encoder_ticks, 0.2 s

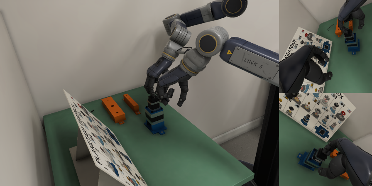R joints 35 71 -94 108 38 -75 64, 478 -54 170, 0 0 -100, 97 24 0, 44, tips 15 18 124, 24 77 126, 7 76 125, -10 40 66, -21 39 60. L joints 56 69 -76 108 68 -72 8, 482 149 236, 0 0 -100, -78 63 0, 30, tips 15 -24 124, 24 -70 125, 6 -69 125, -10 -40 66, -21 -40 60. Torso joints 634. Base. Camera 667 742 607, -12 -87 -47, -98 18 -9
2442,2860,981,3278,2483,1200,2775,44,15,18,124,24,77,126,7,76,125,-10,40,66,-21,39,60,2682,2834,1179,3274,2825,1233,2134,30,15,-24,124,24,-70,125,6,-69,125,-10,-40,66,-21,-40,60,634,0,0,2048

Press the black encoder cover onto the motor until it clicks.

2444,2852,973,3274,2475,1206,2775,44,15,17,124,24,76,125,7,76,125,-10,40,65,-21,39,60,2681,2834,1179,3273,2825,1233,2134,30,15,-24,125,24,-70,125,6,-69,125,-10,-40,66,-22,-39,59,634,0,0,2048
